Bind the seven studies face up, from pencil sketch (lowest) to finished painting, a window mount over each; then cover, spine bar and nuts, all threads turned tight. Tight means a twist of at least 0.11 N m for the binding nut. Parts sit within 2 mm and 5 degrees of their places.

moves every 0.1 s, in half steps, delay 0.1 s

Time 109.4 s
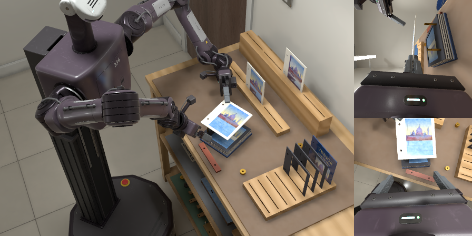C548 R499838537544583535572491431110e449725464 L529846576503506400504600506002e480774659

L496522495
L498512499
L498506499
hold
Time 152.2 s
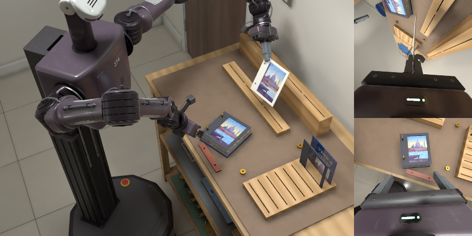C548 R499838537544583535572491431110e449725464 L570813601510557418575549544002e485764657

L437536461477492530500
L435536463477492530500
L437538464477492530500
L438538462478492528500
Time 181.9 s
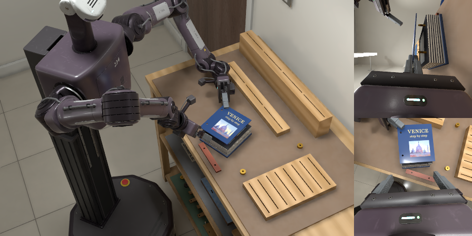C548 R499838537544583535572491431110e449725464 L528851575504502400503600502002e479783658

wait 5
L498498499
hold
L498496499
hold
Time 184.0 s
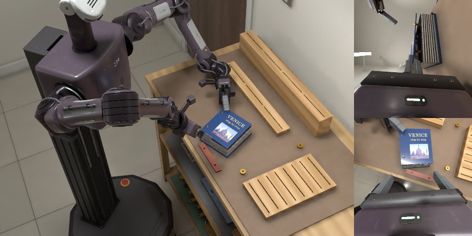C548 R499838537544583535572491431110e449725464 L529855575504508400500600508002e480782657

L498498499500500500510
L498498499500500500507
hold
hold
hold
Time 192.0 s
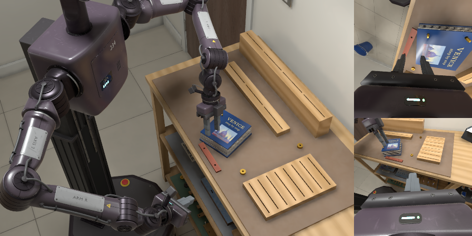C548 R492826457557553563574500433000e385747420 L512848542502596472574518565040e502765634

L482524458535524497500e546488359
L484538465531524499500e532480368
L490550480518526499500e517482409
L498552496506524499500e505496458
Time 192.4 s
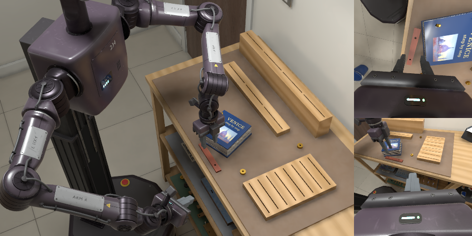C548 R492826457557553563574500433000e385747420 L509854533500600497585501552040e512763605

L499534504500514500500e501500483
L498510506e499502494
hold
hold
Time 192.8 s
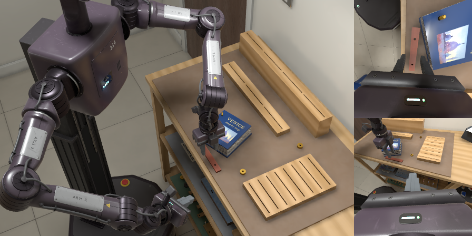C548 R492826458557553563574500433000e385747420 L509861532500600500591500542040e513762599

hold
hold
R499498504
R499498507 L499500504
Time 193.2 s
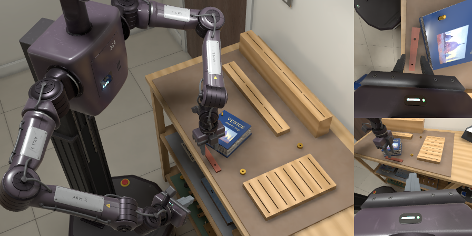C548 R492826457557553563574500433000e385747420 L509861532500600500591500542040e512763599

hold
hold
hold
L502526501
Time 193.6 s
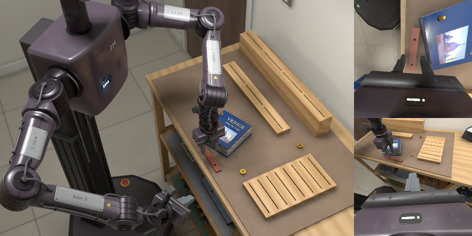C548 R492826458557553563574500433000e385747420 L509861532500600500591500542040e512763600

L502552501
L500542503
L500518503
L499510502
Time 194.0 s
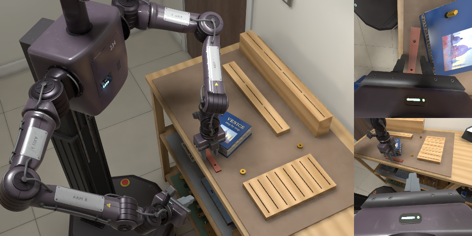C548 R492826458557553563574500433000e385747420 L510869532500600500591500542040e511767598

L499512502
L499508502
hold
hold
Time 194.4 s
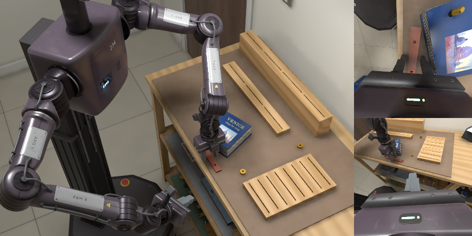C548 R492826458557553563574500433000e385747420 L510871532500600500591500542040e511768597

L499498504500502500495
hold
hold
L499498502500500500495
L499498502498500499495
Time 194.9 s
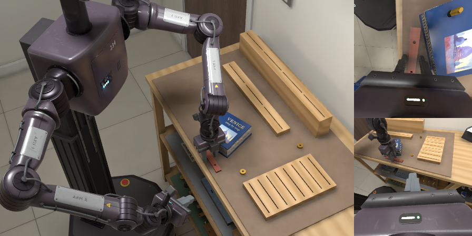C548 R492826458557553563574500433000e385747420 L510871532500600500591500541035e511768598

L499498502498500499495
L499500502500498500495
L499500502500498500495
L499498502500500500495
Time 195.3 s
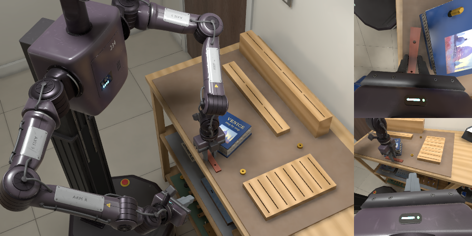C548 R492826458557553563574500433000e385747420 L510871532501600500591499541025e511768598

L499498504500500500495
hold
L499500502500500500495
R499500507 L499496502
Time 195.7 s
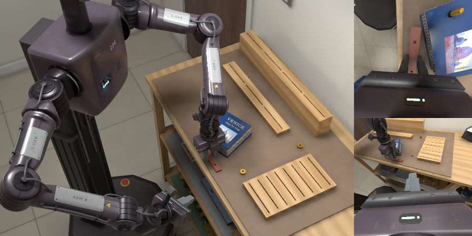C548 R492826458557553563574500433000e385747420 L510871532501600500591499542021e511768598

R509506530 L499480502
R523512558 L499458502
R533518579 L499432504e509466507
R537522589 L498414506500506500500e511454511
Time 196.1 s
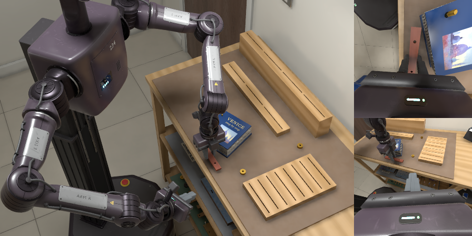C548 R494828464557553563574500433000e389748420 L510867531501600500591499542021e512766598

R538524595 L501408511500526500500e511448516
R538524595 L500414523502548501500e511430516
R539524593 L504440551502560501500e504436544
R537524592 L504468576500562500500e494460566
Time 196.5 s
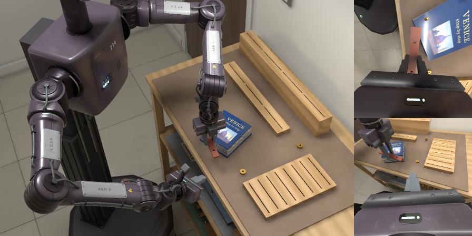C548 R503834484557553563574500433000e403752421 L510848534501600500597499524021e514753603

R538524595 L506494591500560500500
R538522595 L508510595500560500500
R539522593e576532539 L508516595500562500500
R537524592e576532546 L506516591502562501500
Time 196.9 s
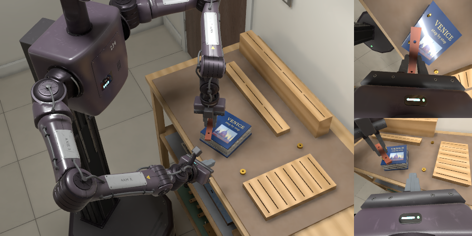C548 R512839504557553563574500433000e419760427 L511845552501600500597499477021e511747620

R536524591e572534551 L505512572502562501500
R537524589 L504510551500556500500
R537524589 L500510526501534498500
R533526584 L498510506501512498500
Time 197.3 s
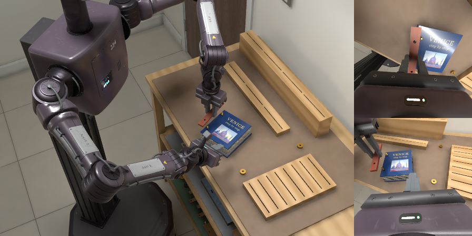C548 R521845525557553563574500433000e434767437 L513848568500600500577500437021e505746634

R523538561 L497508498
R513548533 L497504498
R501538511
R496520502
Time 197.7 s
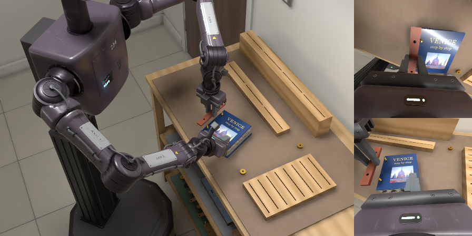C548 R527854539557553563574500433000e443775449 L513850569500600500574500433021e505747634

R497512498 L496498499
R497510498
hold
hold
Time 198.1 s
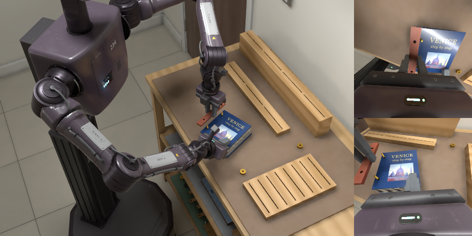C548 R527857540557552563574500433000e443777451 L513850569500600500574500433021e505747634

hold
hold
L498498499
hold
L497498498
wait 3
L509502489
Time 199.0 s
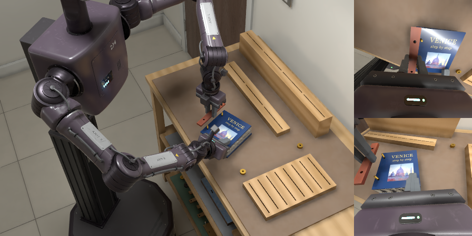C548 R527857540557552563574500433000e443778451 L513851569500600500574500433021e505747634

L518504481
L516506482
L509506489
L501508496
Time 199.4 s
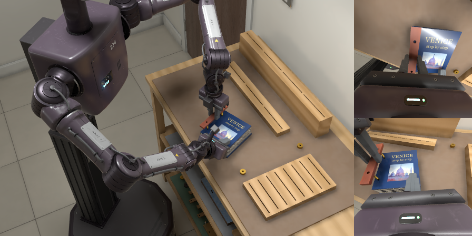C548 R527857540557552563574500433000e443778451 L516852566500600500574500433021e507748630

L497508500
L497510500
L498512499
L498510499500502500500
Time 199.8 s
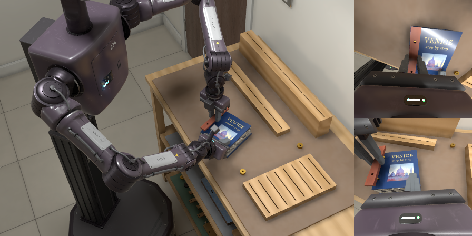C548 R527857540557552563574500433000e443778451 L516854566500600500574500433021e507749630

L498508499
hold
hold
hold
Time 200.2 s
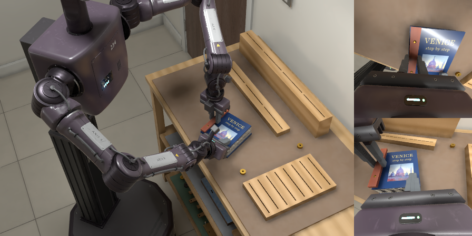C548 R527857540557552563574500433000e443778451 L516856566500600500573500432021e507750629

L496500499
L496502499
L496506499
L497508500
L497508500
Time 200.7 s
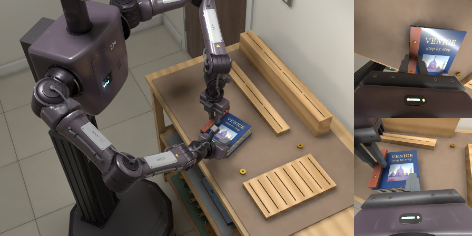C548 R527857540557552563574500433000e443778451 L516857566500600500573500432021e507750629

L497508500
hold
hold
L499500502
L499494502
